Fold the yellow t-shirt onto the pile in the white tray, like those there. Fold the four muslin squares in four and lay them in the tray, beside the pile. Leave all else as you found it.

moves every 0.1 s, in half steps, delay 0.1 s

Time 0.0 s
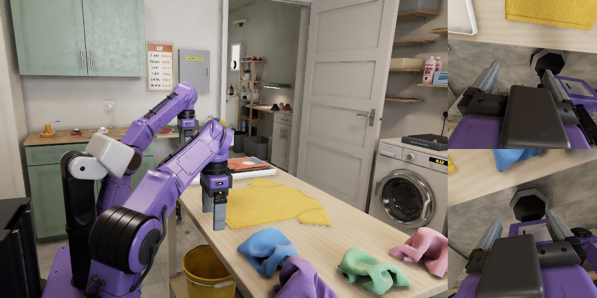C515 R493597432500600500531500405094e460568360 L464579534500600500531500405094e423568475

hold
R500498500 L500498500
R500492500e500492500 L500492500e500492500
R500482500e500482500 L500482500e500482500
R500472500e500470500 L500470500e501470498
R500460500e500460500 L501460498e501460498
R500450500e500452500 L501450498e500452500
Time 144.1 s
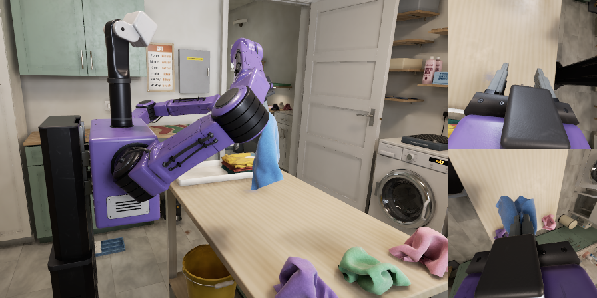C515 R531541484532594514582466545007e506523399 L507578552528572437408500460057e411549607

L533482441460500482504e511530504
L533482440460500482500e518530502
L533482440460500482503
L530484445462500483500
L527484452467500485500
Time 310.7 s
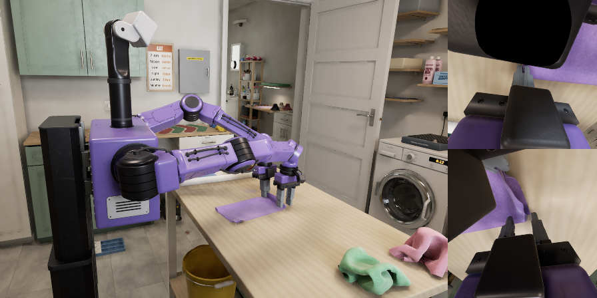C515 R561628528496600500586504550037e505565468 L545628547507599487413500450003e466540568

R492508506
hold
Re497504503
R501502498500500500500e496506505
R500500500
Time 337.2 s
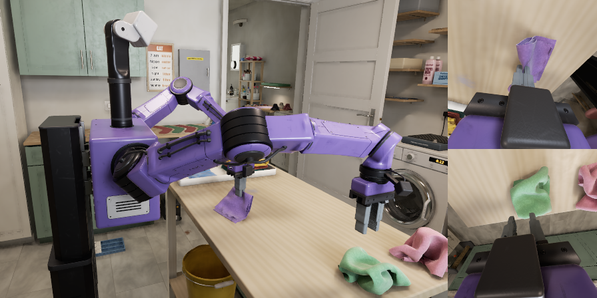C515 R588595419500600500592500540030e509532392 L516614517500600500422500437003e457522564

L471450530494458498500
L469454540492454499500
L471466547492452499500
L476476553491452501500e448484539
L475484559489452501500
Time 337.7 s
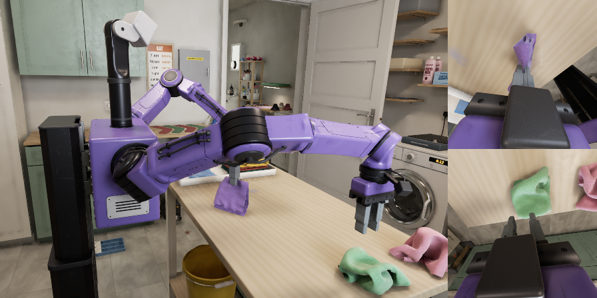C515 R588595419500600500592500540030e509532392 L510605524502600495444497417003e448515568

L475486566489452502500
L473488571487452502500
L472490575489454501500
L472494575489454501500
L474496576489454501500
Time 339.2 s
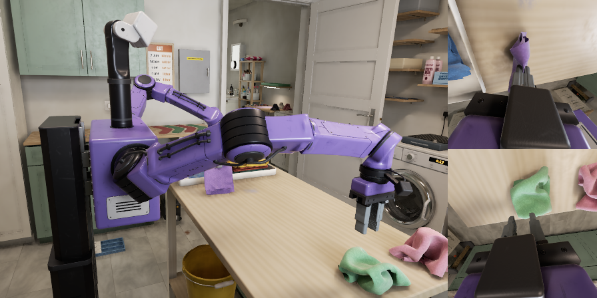C515 R588595419500600500592500540030e509532392 L494604569513594470528467410003e409523596

L469516572482484498500
L468518569482490498500
L468522569480492495500e447564531
L468524569479494495500e450568527
L468524569479496493500e451576526
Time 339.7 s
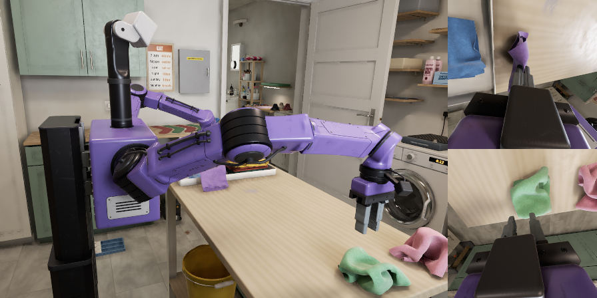C515 R588595419500600500592500540030e509532392 L489607582518590460535456417004e400531601

L468524567479498493500
L470524568481500494500
L468526569485500495500
L467526571
L467526571
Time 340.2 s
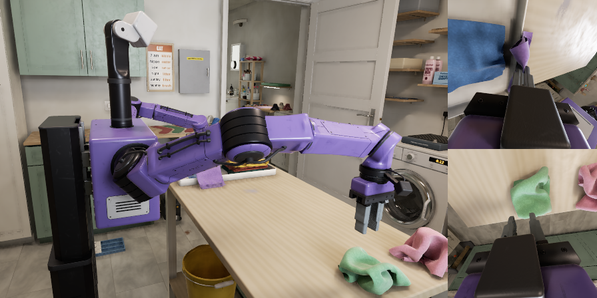C515 R588595419500600500592500540030e509532392 L482612596523583449533444424004e392545605

L467528571500500500500
L467530571508500503500e495518502
L467532571514500507500e499510502
L470532570524500510500
L472532562529500514500
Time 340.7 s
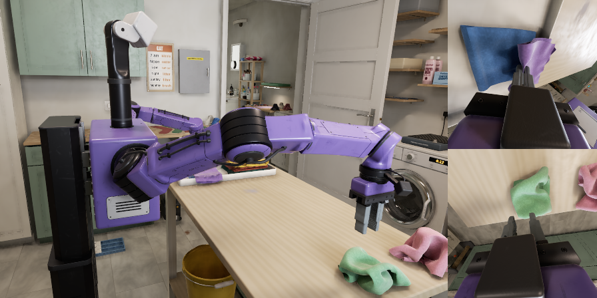C515 R588595419500600500592500540030e509532392 L476618611522585451534447423004e390550605

L477528554531500515500
L482524540530500512500
L488518530526500511500
L491512520519500506500
hold
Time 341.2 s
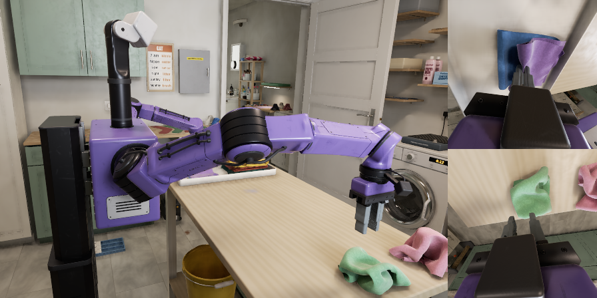C515 R588595419500600500592500540030e509532392 L472623620514594468538466414003e391546605

hold
hold
hold
L499504502513500506500
L498508506521500512515e514478496
L497512508531500515509
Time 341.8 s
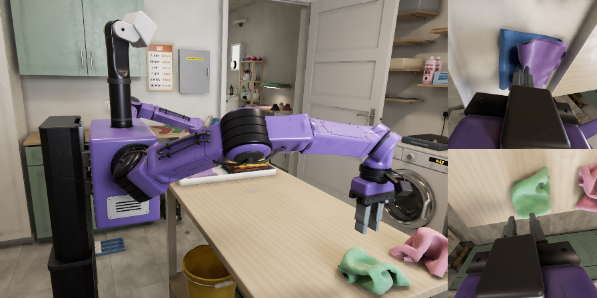C515 R588595419500600499592500540030e509532392 L472624621512595472538470413003e392544604

L497512508533500515509
L496510511535500516500
L493508514533500514526
L492502518524500510500
L492500518
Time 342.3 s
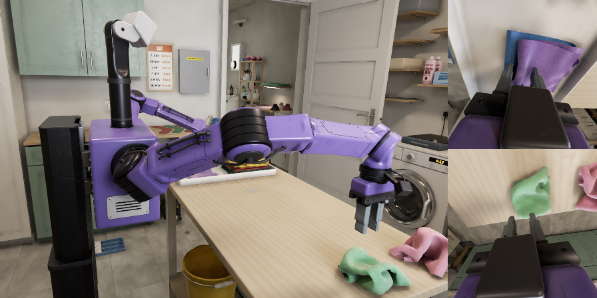C515 R588595419500600499592500540030e509532392 L471626623502600494540494409040e397537603

L493498514506500502500
hold
hold
hold
hold
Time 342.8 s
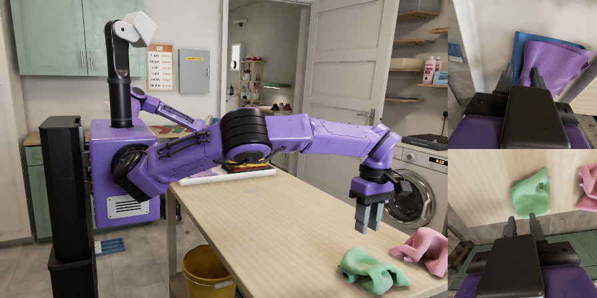C515 R588595419500600500592500540030e509532392 L470626626500600500540500408040e398535602

R495512502500500500504 L500494500500502500500
R490528505500500500512 L500486500500504500500
R483548507 L502474501500506500500
R478566507500500500508 L503464499500508500500e491494497
R478578507 L503454497500510500500
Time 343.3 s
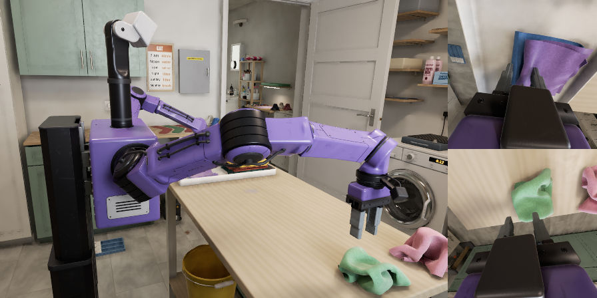C515 R586600420500600499592500540050e509532391 L470624626500600500538500408040e397534602

R482582509502502501500 L504448495498512499500
R487580508 L505446491497518497500
R489576507 L507446486493526496497
R492574504500500500500 L512444472491534495500e495470484
R494572504 L515440463489536494500e518434466
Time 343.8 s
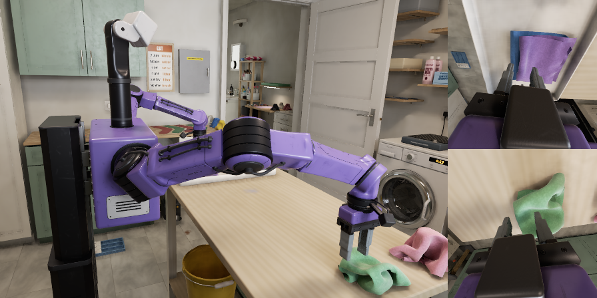C515 R583617422500600500592500540050e510537390 L471612623502600497524497403037e394531600

R497566503 L518442460491534495500e531414452
R499558502 L518448460491528495500e536416449
R500546500 L516460465493522496500e530436455
R498532499 L511470474494516498500e522456465
R497518501 L505482485496510499500e513474479
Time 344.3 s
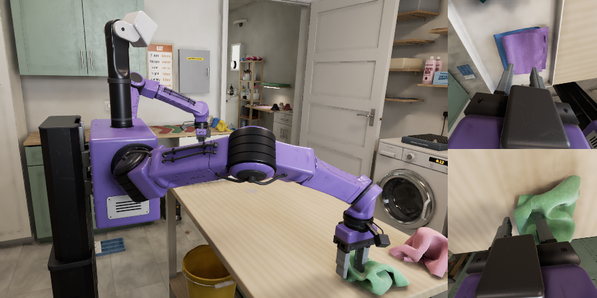C515 R583628422500600500592500540050e512541391 L474603616504600492505491400037e400517591

hold
R500504500 L501496498
hold
hold
hold
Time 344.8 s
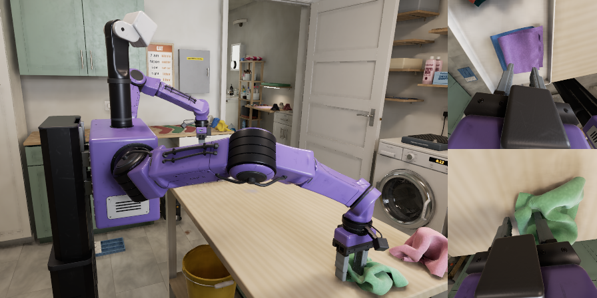C515 R583629422500600500592500540050e512541391 L475601615504599490503490401037e401515590

hold
R500500500500500500460
R500500500500500500460
R500500500500500500490
R500500500500500500495
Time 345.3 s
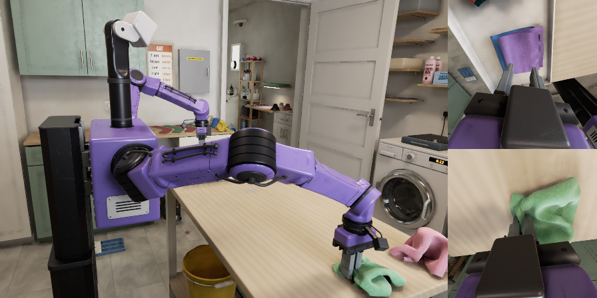C515 R583629422500600500592500540010e512541391 L475601615504599490503490401037e401515590

R500500500500500500495
R500500500500500500495
hold
hold
hold
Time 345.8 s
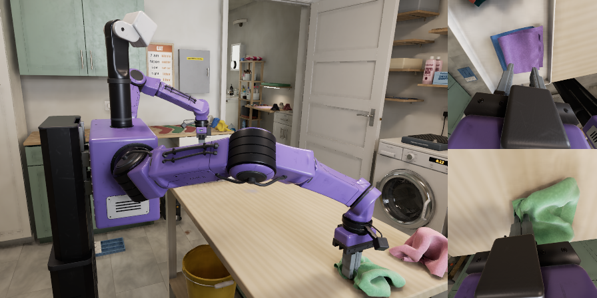C515 R583629422500600500592500540006e512541391 L475601615504599490503490401037e401515590

hold
R498502499500500500490
hold
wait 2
R501486498 L503492492497506497500e509486486
R501468498 L508484484494514494497e516470472
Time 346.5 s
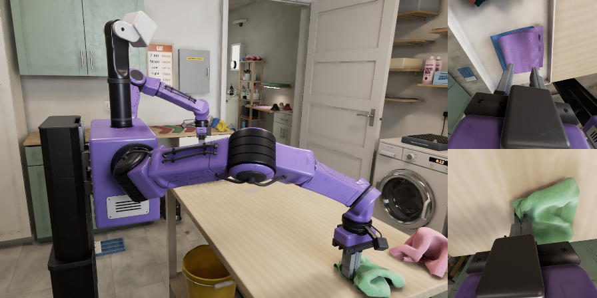C515 R583629422500600500592500540005e512541391 L475601615504599490503490401037e401515590

R499440497 L515470467491526490500e526454456
R499416497 L520460454487534487500e531450447
R496398499 L526454441484540484500e531452445
R494388498 L529454434483542482500e528458448
R494386498 L533456429483542482500e524466453
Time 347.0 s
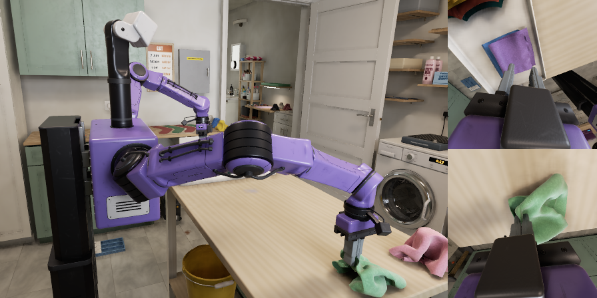C515 R582615422500600500592500540005e508535388 L478595607509598482482483403034e407506580

R492386499 L534460425483540482497e522472459
R488392504499504502500 L534464427481536476497e523474457
R484398509499506502500 L532466433480532472500e521476457
R476402519499510502500 L533468435477530469500e520478460
R469402529500510500500 L533470435478530467500e515484467
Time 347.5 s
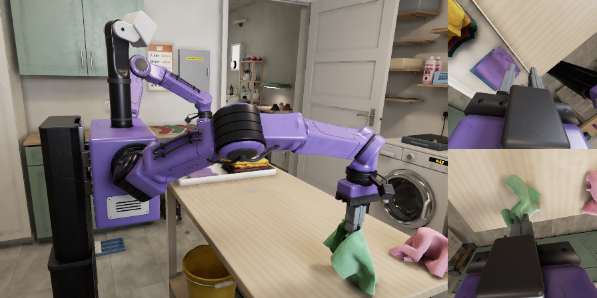C515 R581595422500600500592500538005e505529388 L484588594516593468457477412031e410501573

R461400540500512500500 L534472431478530467500e512490479
R457400545500512500500 L535472429478528467500e506496489
R453402550499512502500 L536474426478528467500e499500502
R450406555499510502500 L537476424478528467500e492508518
R448410558499510502500 L537480424478528467500e489516532
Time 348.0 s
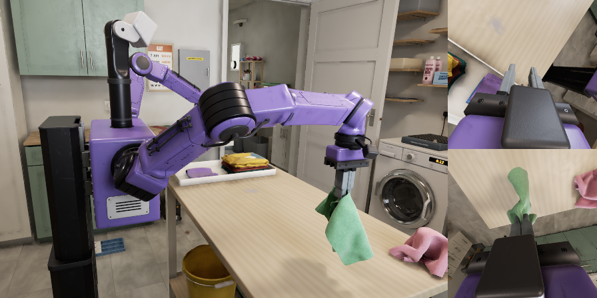C515 R572574430500600500595500530005e498517391 L492582579528581449434478429031e412499569

R447416562499512502500 L537484424478528467500
R446420564502516501500 L536490419477524469500
R445424568502518501500e472460533 L536494415477518469500
R444428572500522500500e472460539 L539498412477512469500
R442432577499524502500 L540498408477508469500
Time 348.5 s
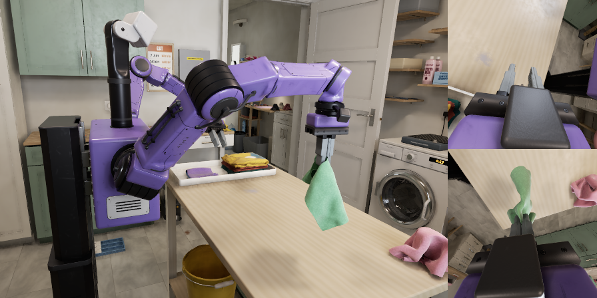C515 R563559442500600500598500522005e493510396 L498579565533567433419484443031e411503575

R440436583499526502500 L540502408478506471500
R440440587500526500500 L539502410478506471500e514532539
R439446591502526501500 L539506412478504471500e521536539
R439452591502526501500 L536506413477504473500
R444460584502524501500 L534508419481504476500
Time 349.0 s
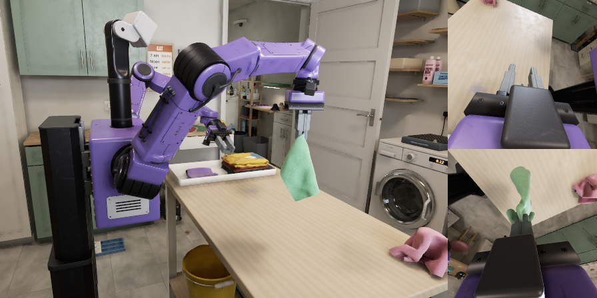C515 R550545460500600500600500503004e485501409 L507580545542546422414494450031e414510584

R451468576500522500500 L530508430484502480500
R460478562500516500500 L523508445487502483500
R469486547499512502500 L517508457490500486500
R481492530 L511504474
R491496514
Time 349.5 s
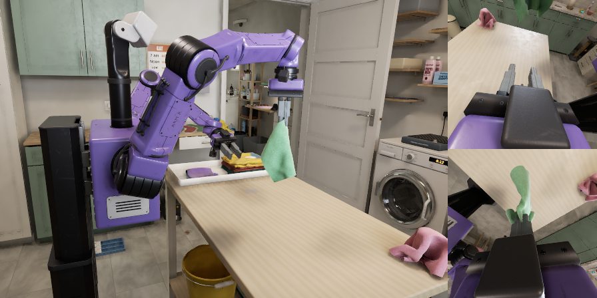C515 R542540473500600500600500491004e481498416 L512581533545533417412499452031e418517590

L502500494498500499500
hold
L500500500
hold
hold
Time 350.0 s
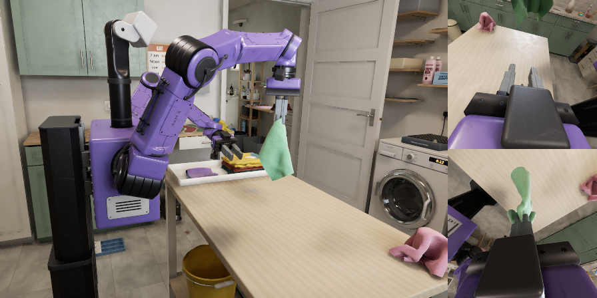C515 R541539475499600500599501489004e481498418 L513581531546531416412500452031e419518591

hold
hold
hold
hold
hold
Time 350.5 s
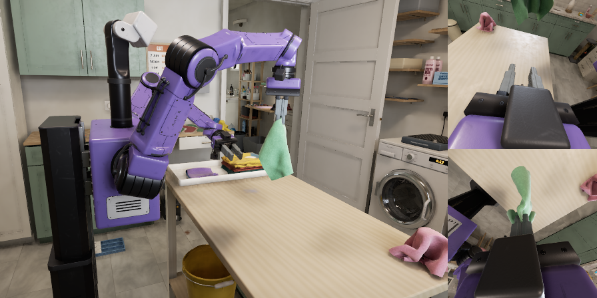C515 R541539475499600500599500489004e481498418 L513581531546531416412500452031e419518591

hold
hold
hold
hold
L503500499
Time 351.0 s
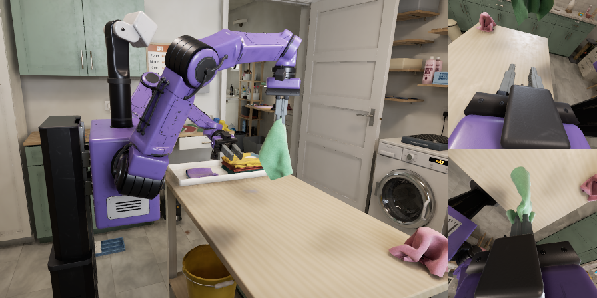C515 R541539475499600500599500489004e481498418 L513581531546531417412500452031e419518591

L515500488496506499500
L531500477492512497500
L555498462489522496500
L576498452485528495500e610540481
L588496441481532494500e626552471
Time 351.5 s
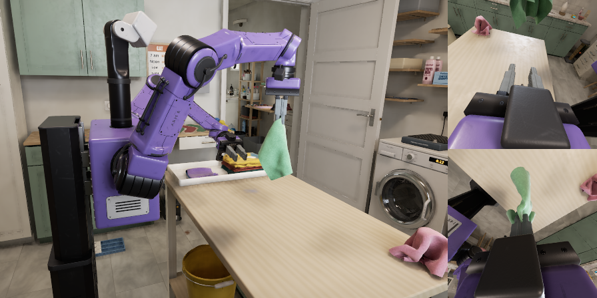C515 R540539475500600500599500489004e481498418 L520581526538526411408499461031e430522590

L591496438479534493500
L586496441481532494500
L575496448483528494500
L559496459487522495500
L545496469489516496500
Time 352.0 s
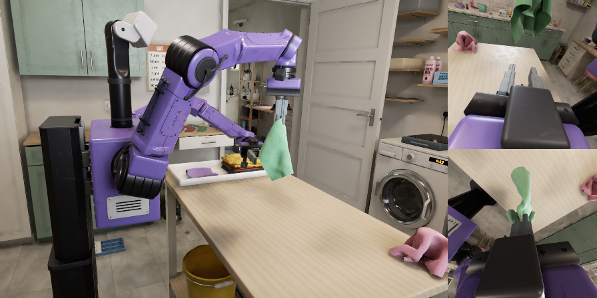C515 R541539475500600500599500489004e481498418 L537580515518514403402499482031e453535582

L527498482
hold
hold
hold
hold
hold
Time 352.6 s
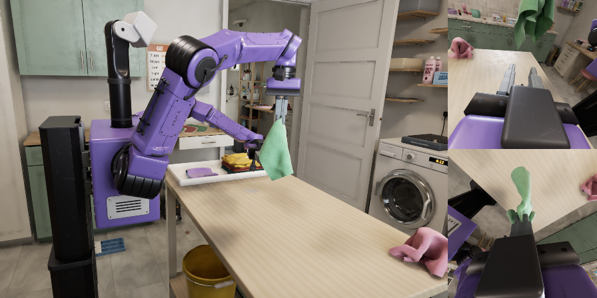C515 R541539475499600500599500489004e481498418 L540580513514511402401500485031e457538579

hold
hold
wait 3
R497496503501496498500 L499496497494498498500
R496490507501490498500 L496494494488496498500
R492482512500480500500 L492488491480492495500
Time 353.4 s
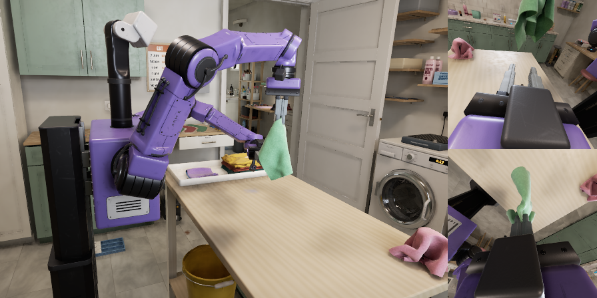C515 R540539475500600500600500491004e481498418 L540580513515508402401500485031e457539580

R488476517500472500500 L489486488474490495500
R487474521500466500500 L487482487468488493500
R486472523500464500500 L487482487467486493500
R488472523502464501500 L487482487465486492500
R488472523502464501500 L488482485465486492500e488530521
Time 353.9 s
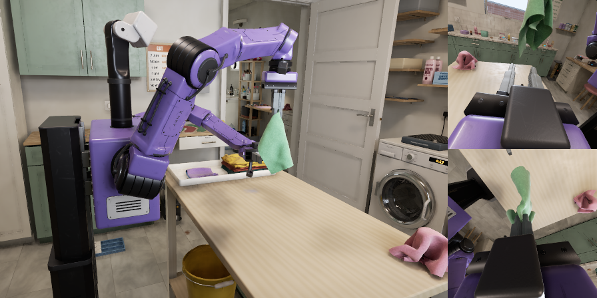C515 R538534479500600500599500513004e482498420 L538577510523487404403500476031e454544585

R488472521500464500500 L488482485465486492500e494534517
R487474521500464500500 L488482485467486493500e494538517
R487474519501466498500 L489482488468488493500e495538515
R487476519501470498500 L489484490472490495500
R490482516500476500500 L492488493479492495500
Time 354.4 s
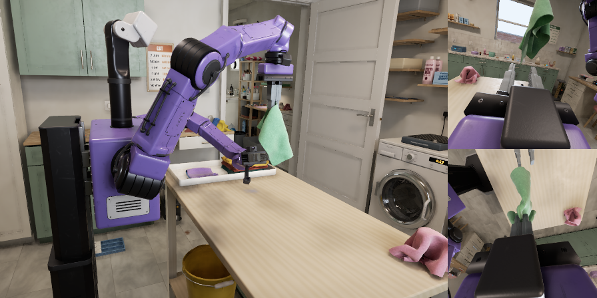C515 R535528483500600500593500537004e483498422 L535573508531465411405499468031e453551589

R494486511500482500500 L494490494484494497500
L498496495491496497500
R499496502500494500500 L499498497
hold
hold
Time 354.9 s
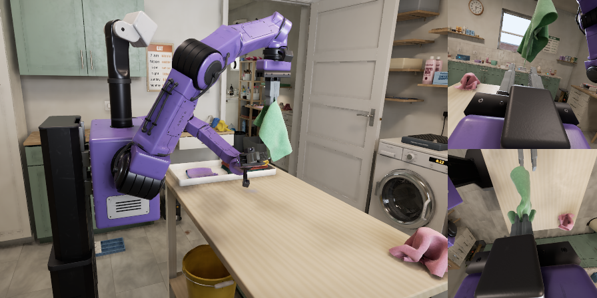C515 R535527484500600500590500544004e483499424 L535572507532458415406498465031e453554589

hold
hold
hold
hold
hold
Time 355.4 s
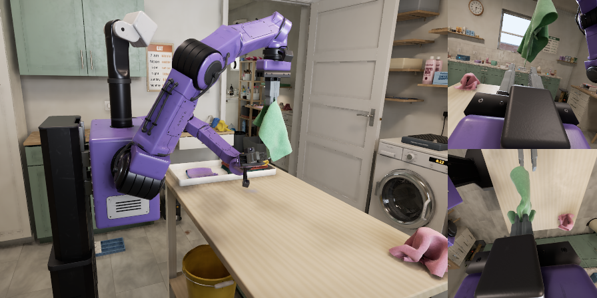C515 R535527485500600500590500544004e483499424 L535572507532458415406498465031e453554589

hold
hold
hold
hold
hold
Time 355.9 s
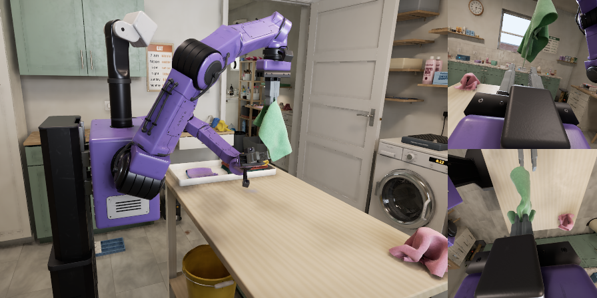C515 R535527485500600500590500544004e483499424 L535572507532458415406498465031e453554589

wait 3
L501496490
L505490480
L509484467
L512478458
L517474451499500502500
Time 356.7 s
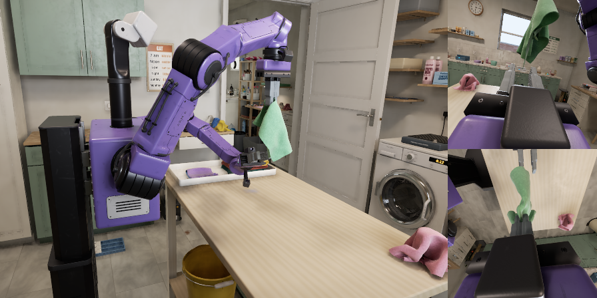C515 R535527485500600500590500544004e483499424 L535571505532458415406498465031e454554588

L518474449
L516476453
L514478458
L511482468
L507488475
